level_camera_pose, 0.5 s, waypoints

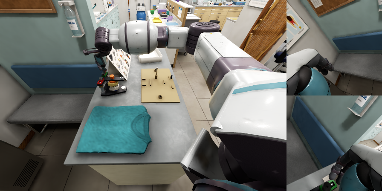R -273 405 650, -1 100 3, -55 -3 84, 26, tips 22 34 153, 34 81 154, 9 81 154. L -564 107 208, 0 100 0, 73 0 -68, 119, tips 22 14 152, 30 -130 154, 6 -130 154. Base. Head -47 45. Camera 573, 0 71 70, 100 0 0
R432601413499600503445497584026t500500500i500500500m500500500 L359527302500600500573500432119t500500500i500500500m500500500 B500500500 E500500

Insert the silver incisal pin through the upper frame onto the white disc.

R462598411497600504438495578019t500508499i499497499m500496499
